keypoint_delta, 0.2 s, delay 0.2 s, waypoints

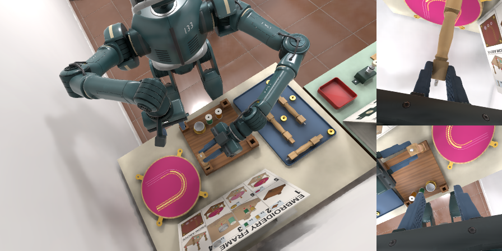R -166 635 261, 0 100 0, -96 0 -27, 48. L -87 773 210, -81 41 -42, 46 1 -89, 23. Base. Camera 982, -17 91 38, 98 18 0

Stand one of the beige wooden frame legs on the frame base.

R500500501500500499500500499 L499506500491502521512503480 B500501501
